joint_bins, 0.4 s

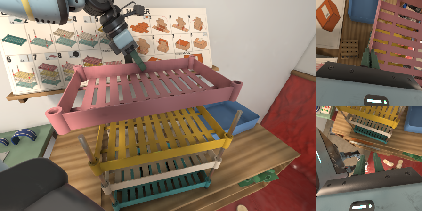R joints 99 48 -29 138 -65 96 20, 298 -147 458, 15 55 -82, 96 -27 0, 24. L joints -3 137 30 94 -36 59 -26, 534 290 481, 34 -35 -87, -72 -69 -1, 3. Torso joints 455. Base. Head 27 36. Camera 162 40 637, 72 37 -59, 45 -89 0

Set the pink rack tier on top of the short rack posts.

129 128 128 128 128 128 128 55 110 132 147 123 123 127 129 1 128 128 128 128 128 128
